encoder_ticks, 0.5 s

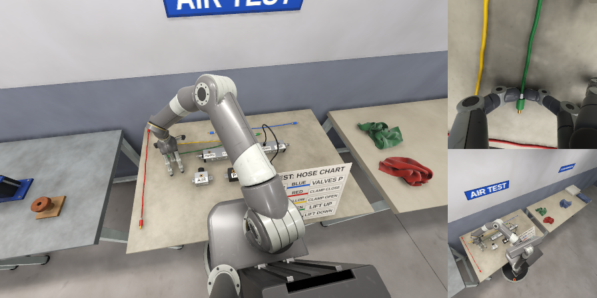R joints -14 61 33 87 -57 52 -139, 553 364 3, 1 0 -100, -98 -18 -1, 5, tips 0 -16 158, 30 125 157, 0 12 160, -30 124 157. Torso joints 843. Base. Camera 9 145 849, 54 -9 -84, -16 -99 0
1889,2742,2423,3041,1404,2639,466,5,0,-16,158,30,125,157,0,12,160,-30,124,157,843,0,0,2048

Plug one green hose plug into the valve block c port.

1888,2745,2423,3039,1404,2640,465,0,0,-4,150,30,115,164,0,-8,147,-30,115,166,843,0,0,2048
